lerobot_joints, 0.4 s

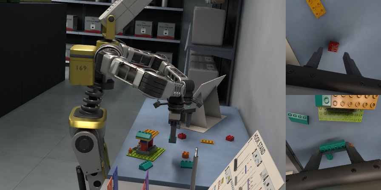R joints 81 59 -101 124 -105 77 -102, 347 -216 113, 1 0 -100, 18 98 0, 62. L joints 75 26 -96 91 -104 77 11, 443 86 69, 0 0 -100, -83 -56 0, 55. Torso joints 465. Base. Camera 90 -1806 675, 7 97 -23, 100 -5 7
{"right_j1.pos": 81.2, "right_j2.pos": 58.6, "right_j3.pos": -100.9, "right_j4.pos": 123.8, "right_j5.pos": -104.7, "right_j6.pos": 77.3, "right_j7.pos": -102.2, "right_grip.pos": 57, "left_j1.pos": 74.8, "left_j2.pos": 26.4, "left_j3.pos": -96.3, "left_j4.pos": 91.0, "left_j5.pos": -104.2, "left_j6.pos": 77.3, "left_j7.pos": 10.7, "left_grip.pos": 50, "t1.pos": 465.4, "forward.pos": 0.0, "left.pos": 0.0, "turn_left.pos": 0.0}

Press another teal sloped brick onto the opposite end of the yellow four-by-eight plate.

{"right_j1.pos": 83.6, "right_j2.pos": 53.1, "right_j3.pos": -102.0, "right_j4.pos": 129.6, "right_j5.pos": -103.9, "right_j6.pos": 79.4, "right_j7.pos": -123.0, "right_grip.pos": 48, "left_j1.pos": 74.8, "left_j2.pos": 26.4, "left_j3.pos": -96.4, "left_j4.pos": 91.0, "left_j5.pos": -104.2, "left_j6.pos": 77.2, "left_j7.pos": 10.7, "left_grip.pos": 50, "t1.pos": 465.9, "forward.pos": 0.0, "left.pos": 0.0, "turn_left.pos": 0.0}
